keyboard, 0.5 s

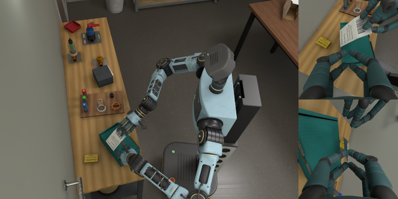R -93 1300 690, -67 50 -54, -39 -86 -32, 0, tips 19 -7 130, 19 6 131, -19 6 131, -19 -6 131. L -78 1320 576, -38 74 56, 83 0 56, 3, tips 19 10 131, 19 -10 131, -19 -9 132, -19 10 131. Base. Camera 1470, 4 82 57, 100 -5 0

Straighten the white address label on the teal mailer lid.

R> d1 f27 w1 e1 L> a2 f1 w1
